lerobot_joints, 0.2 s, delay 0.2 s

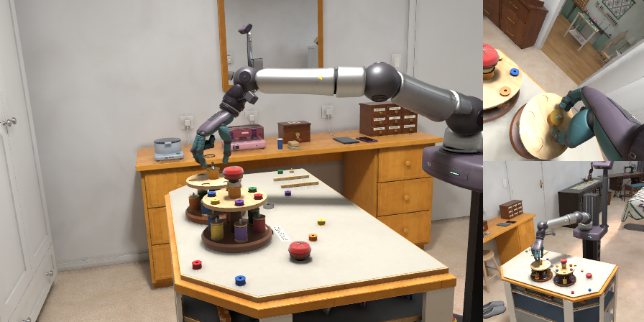R joints -12 70 -68 38 -100 -62 145, 817 -33 168, -1 0 -100, 99 14 -1, 45, tips 15 17 125, 24 77 126, 7 77 125, -10 41 65, -21 39 59. Torso joints 663. Base. Camera 972 1120 432, -19 -96 -23, -98 21 -5
{"j1.pos": -12.1, "j2.pos": 69.9, "j3.pos": -67.5, "j4.pos": 37.5, "j5.pos": -99.9, "j6.pos": -61.8, "j7.pos": 145.5, "grip.pos": 47, "thumb_x.pos": 15.0, "thumb_y.pos": 16.8, "thumb_z.pos": 124.6, "index_x.pos": 24.2, "index_y.pos": 76.7, "index_z.pos": 125.6, "middle_x.pos": 6.5, "middle_y.pos": 77.2, "middle_z.pos": 125.4, "ring_x.pos": -9.9, "ring_y.pos": 41.3, "ring_z.pos": 64.7, "little_x.pos": -21.2, "little_y.pos": 38.9, "little_z.pos": 59.3, "t1.pos": 663.2, "forward.pos": 0.0, "left.pos": 0.0, "turn_left.pos": 0.0}

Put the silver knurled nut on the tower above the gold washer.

{"j1.pos": -23.3, "j2.pos": 58.0, "j3.pos": -69.6, "j4.pos": 63.8, "j5.pos": -100.4, "j6.pos": -61.9, "j7.pos": 130.9, "grip.pos": 47, "thumb_x.pos": 15.1, "thumb_y.pos": 16.9, "thumb_z.pos": 124.6, "index_x.pos": 24.2, "index_y.pos": 76.6, "index_z.pos": 125.7, "middle_x.pos": 6.5, "middle_y.pos": 77.2, "middle_z.pos": 125.4, "ring_x.pos": -9.9, "ring_y.pos": 39.8, "ring_z.pos": 66.0, "little_x.pos": -21.1, "little_y.pos": 39.4, "little_z.pos": 58.6, "t1.pos": 663.1, "forward.pos": -0.1, "left.pos": 0.0, "turn_left.pos": 0.0}
